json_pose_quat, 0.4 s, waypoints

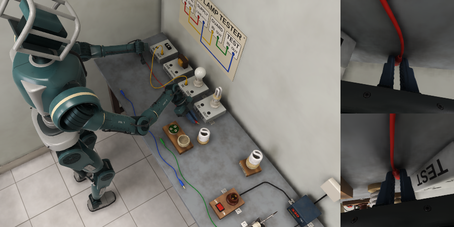R 590 -261 19, 29 -62 -73, 90 43 0, 11. L 582 337 17, 29 62 -72, -91 42 -1, 11. Base. Camera -22 -923 1459, 31 44 -84, 85 -52 4
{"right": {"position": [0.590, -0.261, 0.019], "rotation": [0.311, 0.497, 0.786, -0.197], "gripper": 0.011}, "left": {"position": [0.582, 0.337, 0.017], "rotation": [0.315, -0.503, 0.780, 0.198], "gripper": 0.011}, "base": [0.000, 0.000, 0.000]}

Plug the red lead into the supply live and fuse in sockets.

{"right": {"position": [0.555, -0.261, 0.070], "rotation": [0.316, 0.483, 0.794, -0.190], "gripper": 0.000}, "left": {"position": [0.521, 0.331, 0.033], "rotation": [0.310, -0.522, 0.768, 0.203], "gripper": 0.000}}
